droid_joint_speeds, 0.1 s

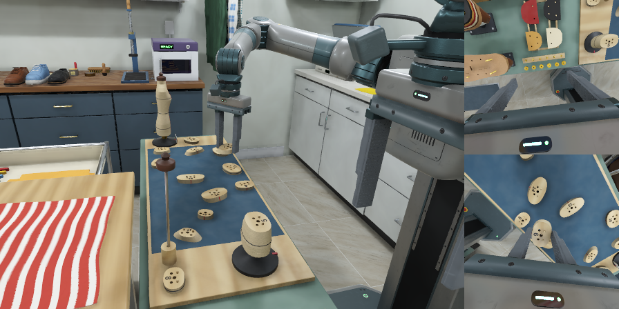R joints 109 58 -114 123 95 -79 22, 499 -311 134, 0 -1 -100, 64 -77 0, 49. L joints 109 64 -84 119 -71 105 -121, 474 351 298, 0 0 -100, 0 -100 0, 128. Torso joints 671. Base. Camera 741 579 509, -25 -88 -40, -96 26 3

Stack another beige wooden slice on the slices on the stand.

[-0.11, -0.65, 0.22, -0.06, 0.08, 0.04, -0.20, 0.65, 0.00, 0.00, 0.00, 0.00, 0.00, 0.00, 0.00, 0.00, 0.001, 0.000, 0.000, 0.00]
